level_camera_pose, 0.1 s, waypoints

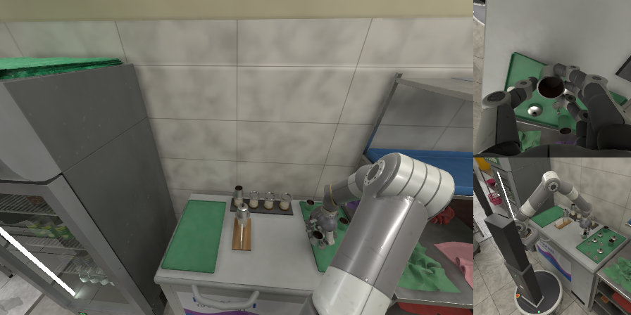R 395 782 524, -1 100 3, -27 -3 96, 47, tips 0 -38 176, 30 11 178, 0 33 178, -30 16 179. Base. Camera 902, 0 53 84, 100 0 0
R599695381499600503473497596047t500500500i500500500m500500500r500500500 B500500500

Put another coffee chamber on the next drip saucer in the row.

R594694386499600503473497596033t500510498i500495498m500497499r500492498 B500500499
